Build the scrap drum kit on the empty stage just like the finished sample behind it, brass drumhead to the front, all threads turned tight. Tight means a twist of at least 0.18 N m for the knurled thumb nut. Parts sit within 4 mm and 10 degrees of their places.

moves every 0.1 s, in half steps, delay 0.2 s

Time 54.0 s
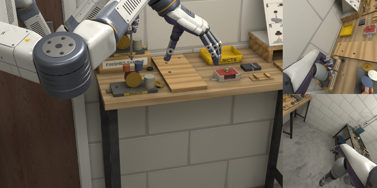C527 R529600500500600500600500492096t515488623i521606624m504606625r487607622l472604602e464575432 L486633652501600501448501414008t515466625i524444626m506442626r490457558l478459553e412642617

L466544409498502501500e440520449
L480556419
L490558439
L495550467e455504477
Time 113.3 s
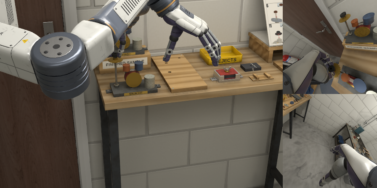C527 R529600499500600500600500492096t515488623i521606624m504606625r487607622l472604602e463575432 L472647625500600500588500453018t514471624i524438625m506438625r489457556l478458551e454534638

Lt500501500i500500499m499500500
Lt500502500i500498500m499498500
Lt500504500i500496500m499496500
Lt500505500i500493501m500491500r500501502l500501501
Lt501504500r500502506l501502505
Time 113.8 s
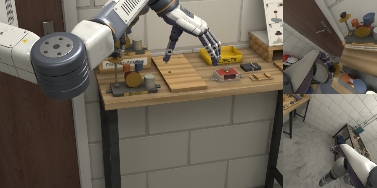C527 R529600499500600500600500492096t515488623i521606624m504606625r487607622l472604602e463575432 L472647625500600500589500454022t514473624i524436625m506437625r489457556l478458551e454534638

Lt501501500m501496500r500501504l500501504
Lr501503504l501502504
Lr501502504l501502503
Ll501501503
